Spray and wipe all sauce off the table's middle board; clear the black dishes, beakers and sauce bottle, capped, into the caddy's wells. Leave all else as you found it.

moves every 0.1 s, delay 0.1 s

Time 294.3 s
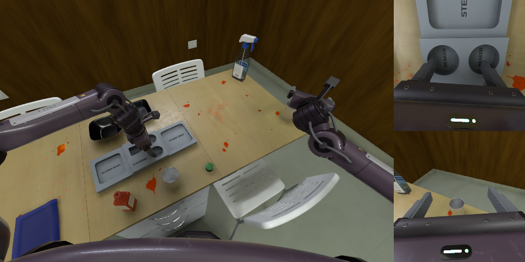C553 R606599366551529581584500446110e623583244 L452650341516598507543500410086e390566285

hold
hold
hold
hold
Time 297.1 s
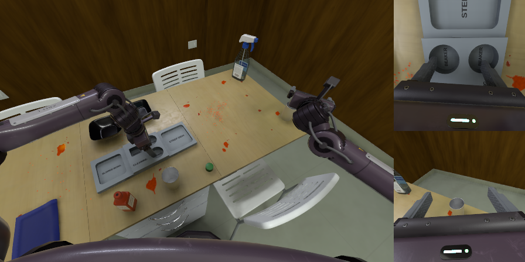C553 R606599366551529581584500446110e623583245 L452650341516598507543500410086e390566285

L496477497
L495466493500500502500e496477501
L496461488498502504500e498465504
L499460478496505508500e504462509
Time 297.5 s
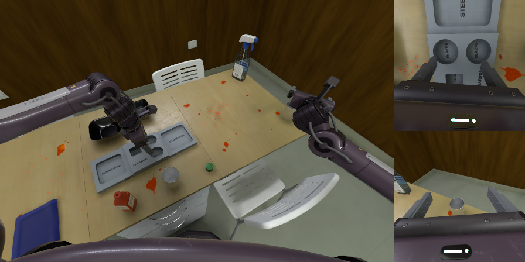C553 R606598366551529581584500446110e623583244 L450639339514599507543500410086e389561284

L502463467495508512494e510461511
L505468460495509514500e518454514
L507472456494509515489e524446514
L507475453495508516500e531445513
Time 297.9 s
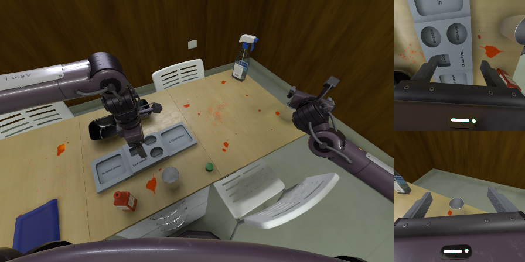C553 R606599366551529581584500446110e623583245 L452624325497600500532501405086e391544287

L507478452495508516485e536450511
L507480451495509515500e540453508
L507482451496509515500e546456506
L505487451497509515500e552458503
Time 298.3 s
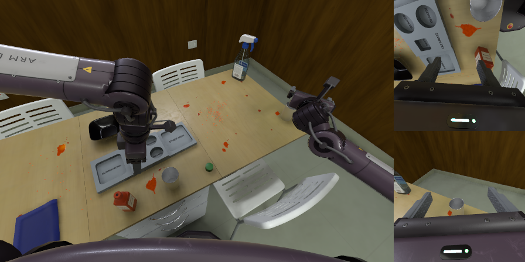C553 R606599366551529581584500446110e623583245 L454614305474596496519501402070e405521291

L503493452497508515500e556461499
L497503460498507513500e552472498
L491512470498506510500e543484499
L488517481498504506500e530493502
